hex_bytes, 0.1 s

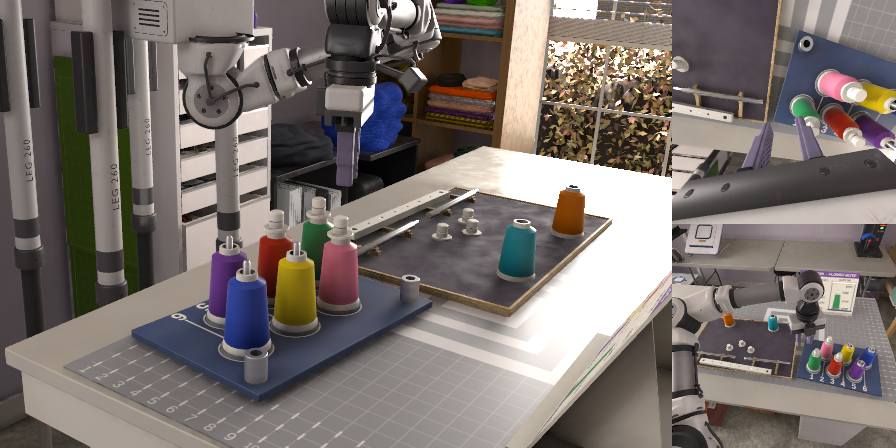R 26 276 1028, 0 100 -1, -18 -1 -98, 32. Base. Camera 436, 1 32 95, 100 -4 0

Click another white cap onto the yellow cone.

8A0705859800800800B5B800800800
